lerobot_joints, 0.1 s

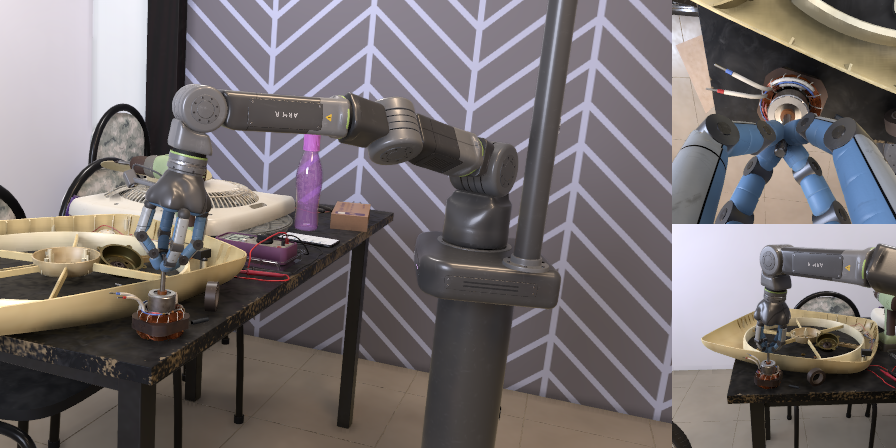R joints -55 73 -60 30 -124 -80 -1, 571 469 118, 16 10 -98, -85 -50 -18, 1, tips 0 -10 144, 9 0 144, -1 7 143, -8 -1 143. Camera 251 1502 426, 5 -98 -21, -99 -7 8
{"j1.pos": -54.6, "j2.pos": 73.2, "j3.pos": -59.6, "j4.pos": 29.7, "j5.pos": -123.9, "j6.pos": -80.1, "j7.pos": -1.3, "grip.pos": 1, "thumb_x.pos": 0.0, "thumb_y.pos": -10.0, "thumb_z.pos": 143.8, "index_x.pos": 8.6, "index_y.pos": 0.0, "index_z.pos": 143.7, "middle_x.pos": -1.0, "middle_y.pos": 7.0, "middle_z.pos": 142.8, "ring_x.pos": -8.4, "ring_y.pos": -0.8, "ring_z.pos": 143.3}

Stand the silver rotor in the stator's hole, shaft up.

{"j1.pos": -54.2, "j2.pos": 74.0, "j3.pos": -59.5, "j4.pos": 28.7, "j5.pos": -123.9, "j6.pos": -80.3, "j7.pos": -0.9, "grip.pos": 0, "thumb_x.pos": 0.0, "thumb_y.pos": 12.7, "thumb_z.pos": 126.6, "index_x.pos": -23.4, "index_y.pos": 0.9, "index_z.pos": 117.6, "middle_x.pos": 0.1, "middle_y.pos": -24.1, "middle_z.pos": 116.1, "ring_x.pos": 23.7, "ring_y.pos": -2.3, "ring_z.pos": 117.3}
